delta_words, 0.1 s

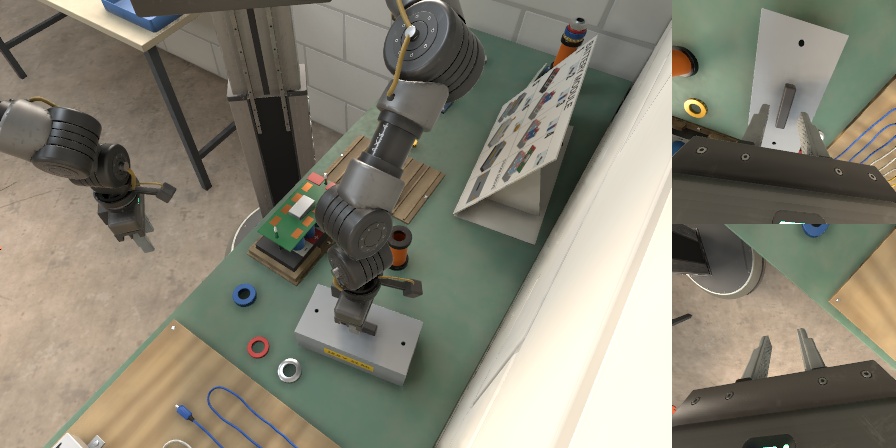R -400 749 505, 0 100 0, 25 0 -97, 37. L 10 791 350, 0 100 1, -38 0 -93, 40. Base. Camera 1708, -3 82 57, 100 4 0

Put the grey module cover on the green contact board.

R right 0 tipaway 0 L down 4 tipaway 0 B500500500
